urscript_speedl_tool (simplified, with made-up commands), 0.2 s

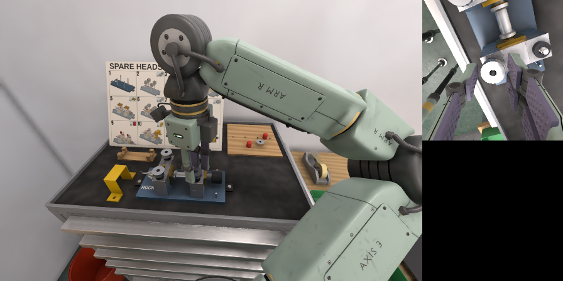R -36 276 255, 0 100 0, 41 0 91, 35. Base. Camera 1348, 0 61 80, 100 0 0

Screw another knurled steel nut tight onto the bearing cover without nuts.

speedl(in_tool([0.000, 0.000, 0.000, 0.00, 0.00, -2.08]), a=5)
rq_move(180)
set_base([0.000, 0.000, 0.00])
